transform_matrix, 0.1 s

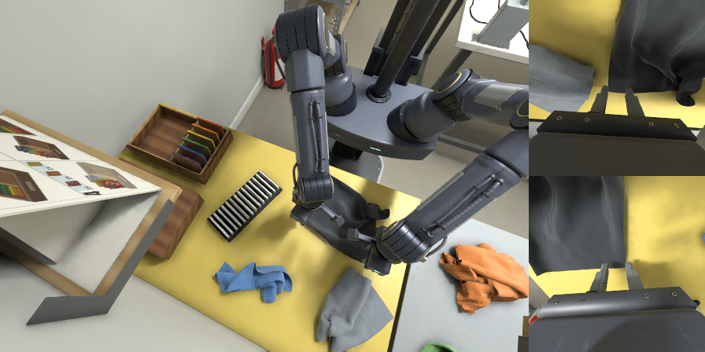R 504 -77 46, -1 1 -100, 97 -22 -1, 31. L 542 135 45, 0 0 -100, -100 0 0, 31. Base. Camera 740 -70 801, -36 -21 -91, -43 90 -4
right matrix: 0.223 0.975 -0.010 0.504 0.975 -0.223 0.006 -0.077 0.004 -0.011 -1.000 0.046; gripper: 0.031
left matrix: -0.005 -1.000 0.002 0.542 -1.000 0.005 0.004 0.135 -0.004 -0.002 -1.000 0.045; gripper: 0.031
base: 0.000 0.000 0.000

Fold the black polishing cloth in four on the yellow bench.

right matrix: 0.223 0.975 -0.004 0.503 0.975 -0.223 0.003 -0.077 0.002 -0.004 -1.000 0.022
left matrix: -0.004 -1.000 0.006 0.541 -1.000 0.004 0.004 0.135 -0.004 -0.006 -1.000 0.023
